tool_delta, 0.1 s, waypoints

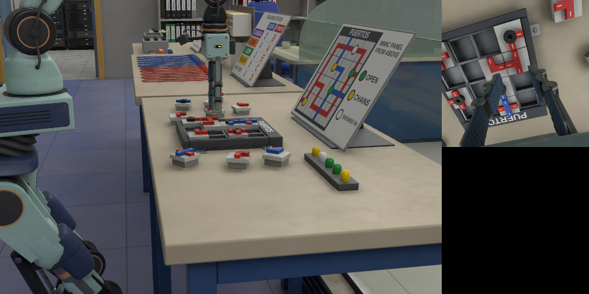R -16 288 1441, 0 100 0, -17 0 99, 49. Base. Camera 1217, 0 27 96, 100 0 0

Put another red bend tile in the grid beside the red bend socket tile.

R564575501501501501495 B501500500
